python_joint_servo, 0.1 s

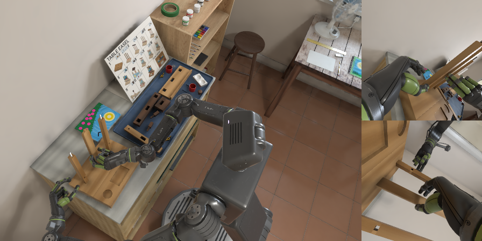R joints 72 6 -93 94 -13 -53 6, 557 167 175, 99 -1 -15, 1 100 3, 32, tips 13 25 127, 22 71 126, 2 72 124, -10 40 66, -22 39 60. L joints 42 43 -26 44 141 -74 -15, 577 317 129, -9 -99 -8, -99 9 -9, 32, tips 15 -23 125, 24 -70 126, 6 -71 126, -10 -40 66, -21 -39 60. Torso joints 421. Base. Camera 84 483 1276, 19 -51 -84, -87 -49 10
right.servo_j([1.259, 0.097, -1.622, 1.647, -0.230, -0.925, 0.109])
right.gripper.move(0.032)
right.move_thumb(0.013, 0.025, 0.127)
right.move_index(0.022, 0.071, 0.126)
right.move_middle(0.002, 0.072, 0.124)
right.move_ring(-0.010, 0.040, 0.066)
right.move_little(-0.022, 0.039, 0.060)
left.servo_j([0.738, 0.743, -0.457, 0.762, 2.454, -1.286, -0.260])
left.gripper.move(0.032)
left.move_thumb(0.015, -0.023, 0.125)
left.move_index(0.024, -0.070, 0.126)
left.move_middle(0.006, -0.071, 0.126)
left.move_ring(-0.010, -0.040, 0.066)
left.move_little(-0.021, -0.039, 0.060)
torso.move(0.421)
base.move(0.000, 0.000, 0.000)

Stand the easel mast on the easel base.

right.servo_j([1.248, 0.101, -1.623, 1.722, -0.230, -0.995, 0.090])
right.gripper.move(0.052)
right.move_thumb(0.014, 0.015, 0.125)
right.move_index(0.023, 0.078, 0.126)
right.move_middle(0.005, 0.082, 0.125)
right.move_little(-0.021, 0.040, 0.059)
left.move_middle(0.006, -0.070, 0.125)
